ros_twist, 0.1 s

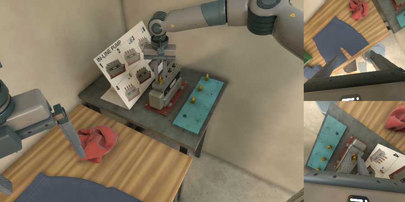R 749 -30 169, 0 0 -100, 60 80 0, 21. L 411 437 394, 0 0 -100, 0 -100 0, 128. Base. Camera 150 325 752, 62 -31 -72, -50 -87 -5

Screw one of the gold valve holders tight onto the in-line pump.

right_twist: {linear: {x: 0.000, y: 0.000, z: 0.000}, angular: {x: 0.00, y: 0.00, z: -2.19}}
right_gripper: {position: 0.000}
left_twist: {linear: {x: 0.000, y: 0.000, z: 0.000}, angular: {x: 0.00, y: 0.00, z: 0.00}}
left_gripper: {position: 0.128}
cmd_vel: {linear: {x: 0.000, y: 0.000}, angular: {z: 0.00}}
